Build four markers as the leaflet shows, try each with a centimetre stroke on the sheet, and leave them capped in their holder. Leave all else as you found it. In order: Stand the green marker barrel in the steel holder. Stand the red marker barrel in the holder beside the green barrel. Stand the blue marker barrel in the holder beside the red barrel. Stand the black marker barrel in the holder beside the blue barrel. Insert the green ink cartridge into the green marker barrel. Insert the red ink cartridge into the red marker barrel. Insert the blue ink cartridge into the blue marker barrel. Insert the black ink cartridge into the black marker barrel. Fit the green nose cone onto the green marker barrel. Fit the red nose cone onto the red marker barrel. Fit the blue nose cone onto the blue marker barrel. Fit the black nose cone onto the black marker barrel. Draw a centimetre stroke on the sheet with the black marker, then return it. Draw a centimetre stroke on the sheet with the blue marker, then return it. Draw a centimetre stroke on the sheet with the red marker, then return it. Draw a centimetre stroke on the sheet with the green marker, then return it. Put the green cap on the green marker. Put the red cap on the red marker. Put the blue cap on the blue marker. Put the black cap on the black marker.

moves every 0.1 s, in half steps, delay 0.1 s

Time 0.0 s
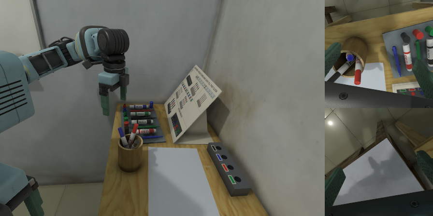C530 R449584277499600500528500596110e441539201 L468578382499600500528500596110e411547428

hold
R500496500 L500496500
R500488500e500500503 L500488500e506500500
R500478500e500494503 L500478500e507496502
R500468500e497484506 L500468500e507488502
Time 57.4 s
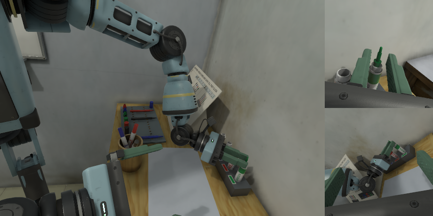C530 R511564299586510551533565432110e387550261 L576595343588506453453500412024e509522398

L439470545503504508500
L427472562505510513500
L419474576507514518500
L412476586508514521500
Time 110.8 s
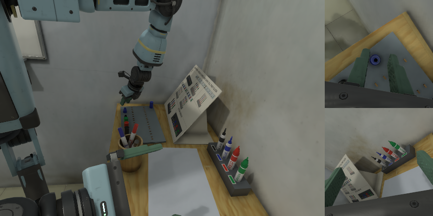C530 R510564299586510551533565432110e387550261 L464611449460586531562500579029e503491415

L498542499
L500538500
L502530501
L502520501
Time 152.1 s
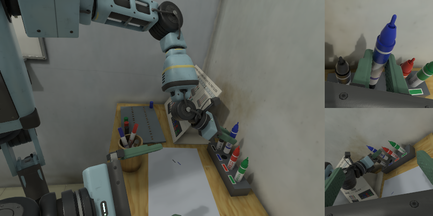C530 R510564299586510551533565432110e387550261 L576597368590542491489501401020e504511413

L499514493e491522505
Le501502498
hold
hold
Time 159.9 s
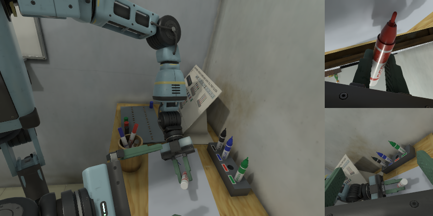C530 R510564299586510551533565432110e387550262 L531615336525549416590457502020e505516409

L500516500
L500516500
L500510500
L502506494
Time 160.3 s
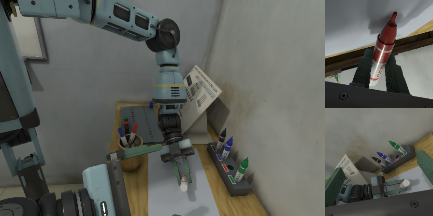C530 R510564299586510551533565432110e387550262 L531618336525549416590457502020e504519408

L504502491
L504502486
L505502485497500501500
L505502485
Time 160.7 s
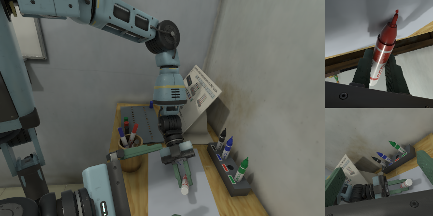C530 R510564299586510551533565432110e387550262 L532618334525548416590457502020e504521408

L506500487
L501494492
L499484497
L498462504501500498500
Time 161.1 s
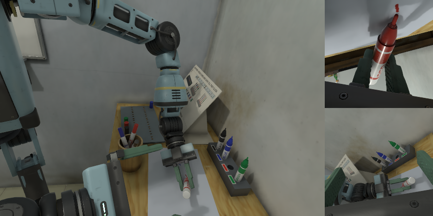C530 R510564299586510551533565432110e387550262 L532617332525548416590457502020e505521407

L499438513502502494500
L504408521506504487500
L513388530508504475500
L533390540515500456500
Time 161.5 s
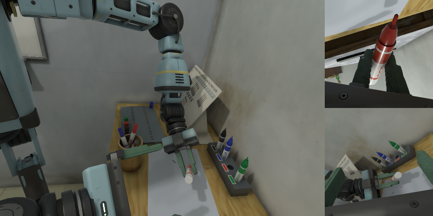C530 R510564299586510551533565432110e387550262 L533602335527549417587450500020e506508410

L553402549518496438500
L568420554525492428500
L580434556532490420500
L584450552540490422500
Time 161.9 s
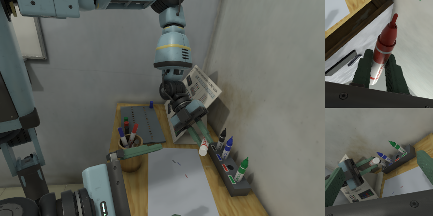C530 R510564299586510551533565432110e387550262 L548580348556542428549414488020e504485413

L581464544551490426500e506486485
L576476535563488436500e512492477
L564494523567488451500e516500472
Re500494504 L556502516568488460500e516512479
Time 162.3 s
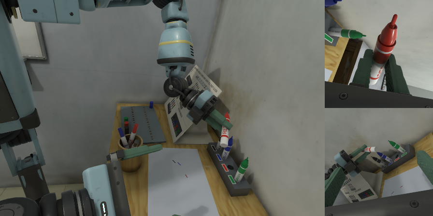C530 R510564299586510551533565432110e387551260 L564575355579536450509413451020e506483409

L548514510569488467500
L543518507568490473500
L535526504569496477500
L528530497565502485500
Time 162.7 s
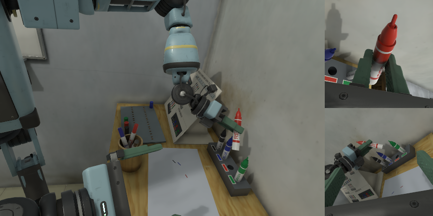C530 R510564299586510551533565432110e387550261 L573579357589538474497448415020e508492408

L521538492564506488500
L516548494561508494500
L513564495556508496500e478604516
L509570495542508499500e474608510
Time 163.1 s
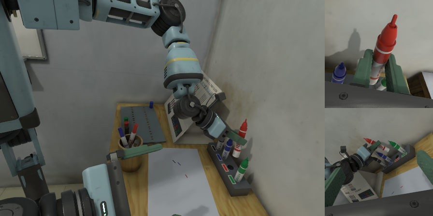C530 R510564299586510551533565432110e387550261 L577587356590541486491485401020e507504410

L503564499522504499500
L500542496509502500500
L499518497
L498504499500502500500
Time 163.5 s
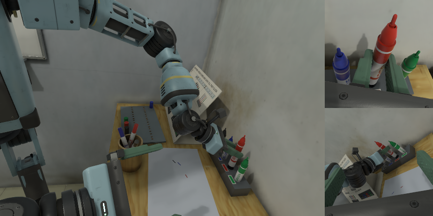C530 R510564299586510551533565432110e387550261 L577599355590543490489501401020e502522411

hold
hold
L500506500499500497490
L500514500
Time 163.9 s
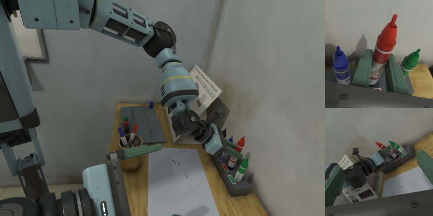C530 R510564299586510551533565432110e387550261 L577599355590542489488500401020e502523411

L500516500499500497500
L500512500
L499514502
L500516500
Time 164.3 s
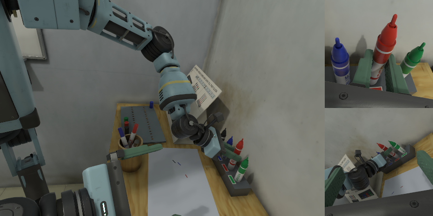C530 R510564299586510551533565432110e387550261 L577602355591541489488500401020e500527410

L500524500
L500530500
L498528499
L498524499
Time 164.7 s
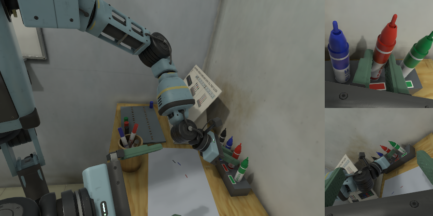C530 R510564299586510551533565432110e387550261 L577607355591541489488500401020e499531409

L500514500
hold
hold
L500502500500500500514
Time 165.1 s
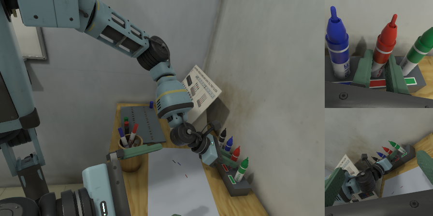C530 R510564299586510551533565432110e387550261 L577610355591541489488500401020e498534409

hold
L500500500
hold
L488494502
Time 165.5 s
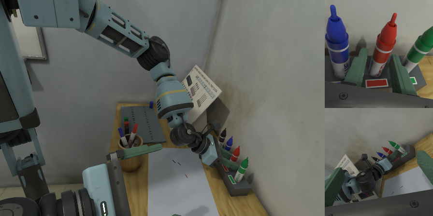C530 R510564299586510551533565432110e387550261 L577610355591541489488500401034e498535409

L465484505
L457480494501504498500
L465482470500510496500
L484490452498514495500
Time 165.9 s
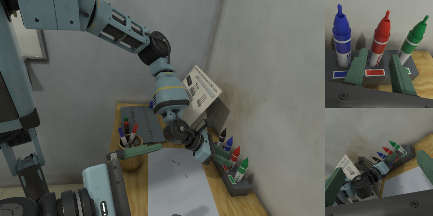C530 R510564299586510551533565432110e387550261 L570607354591540487485500401034e498531411

L497498446498516495500
L504500460500512496500
L502500481
hold
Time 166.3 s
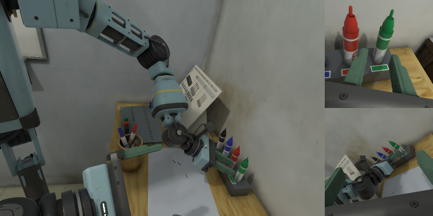C530 R510564299586510551533565432110e387550261 L570606344590537478476500403034e498534409

hold
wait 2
L514508497
L529512493
L533514490
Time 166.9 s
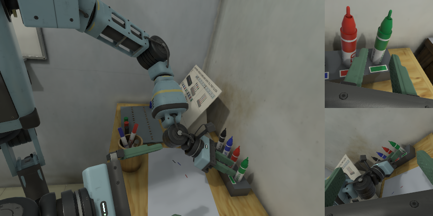C530 R510564299586510551533565432110e387550261 L572607344590537478476500403034e497536408

L527512492
L522510494
L517506496
L510502498
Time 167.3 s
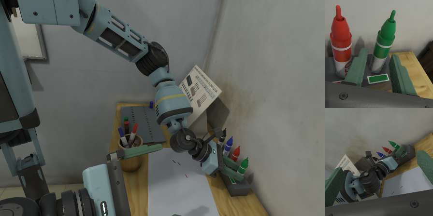C530 R510564299586510551533565432110e387550261 L578609342590537478476500403034e497540405

L505502498500500500466
hold
hold
hold
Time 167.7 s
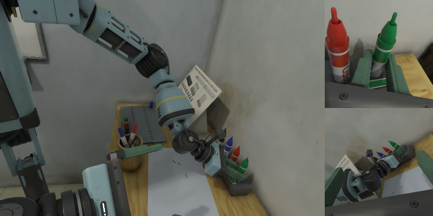C530 R510564299586510551533565432110e387550261 L578610342590537478476500403020e497540404

L500496500
L500476500
L500450500
L500434500
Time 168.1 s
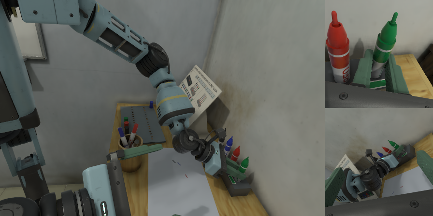C530 R510564299586510551533565432110e387550261 L579608342590537478476500403019e498538405

L500430500
L500426500495500502500
L498424499485498504500
L493412497469492511500
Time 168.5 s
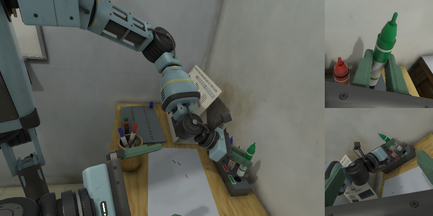C530 R510564299586510551533565432110e387550261 L578591342590537477476497403019e503520410

L486404496453488519500
L480422491437484529500e528358480
L474448491428480536500e514384478
Re501500498 L470470494423476543500e500418491
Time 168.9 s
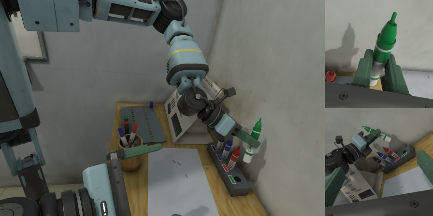C530 R510564299586510551533565432110e387550261 L575575341587541472487464408019e508498408

L468482493418474548500
L466496492417472551500
L465494489417472551500
L461510490422472554500
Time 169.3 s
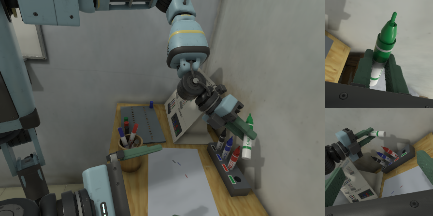C530 R510564299586509551533565432110e387550261 L568570339577550459528417451019e506484409

L460518491426470555500
L456528490429470559500
L455540489434470563500
L455552489443474562500
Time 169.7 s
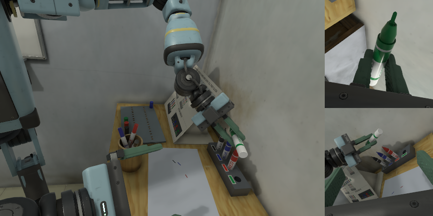C530 R510564299586510551533565432110e387550261 L560574337567554449563422501019e505485412

L458562491449476557500
L462568492455478553500
L470578494464480543500
L478590495473484532500
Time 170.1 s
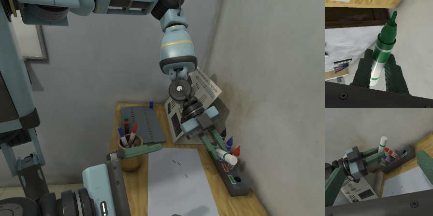C530 R510564299586510551533565432110e387550261 L551586335553558438585463538019e505493413

L488598497482488521500
L496598498490492513500
L497582501495494507500
L499558502
